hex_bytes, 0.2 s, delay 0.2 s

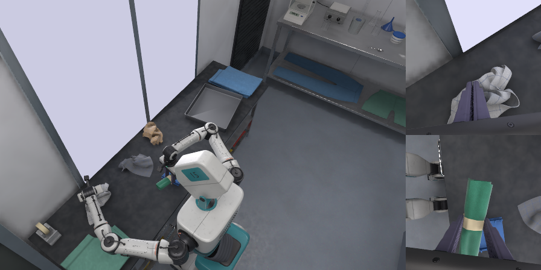R -112 1480 847, -3 100 -2, -71 -1 71, 44. L -574 1579 788, -26 86 43, 86 0 51, 3. Base. Camera 1639, 4 78 62, 100 -6 0

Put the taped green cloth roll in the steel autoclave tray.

6918867B17EB8208E2B35800800800800800800FFF800800800
